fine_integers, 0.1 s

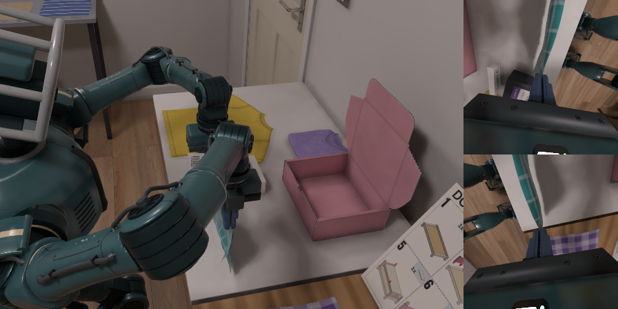R 413 -101 162, -1 -1 -100, 100 -1 -1, 2. L 410 74 165, -1 -1 -100, -100 0 1, 2. Base. Camera 249 -710 830, 20 76 -61, 97 -23 3
41285,-10067,16227,22251,22126,-203,193,40989,7422,16461,22111,-22118,-81,184,0,0,0

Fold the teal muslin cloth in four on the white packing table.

41296,-10162,17544,22242,22131,-205,0,40957,7312,17779,22110,-22112,-108,0,-3,2,0
